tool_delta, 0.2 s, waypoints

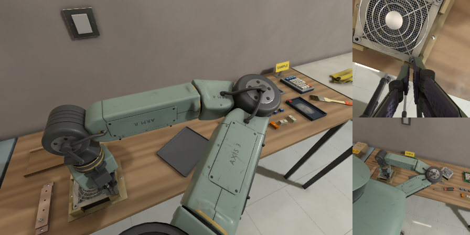R -190 463 193, 0 100 0, 72 0 70, 5. Base. Head -20 44. Camera 544, 0 70 72, 100 0 0

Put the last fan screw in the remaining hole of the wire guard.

R511474490500500516512 B500500500
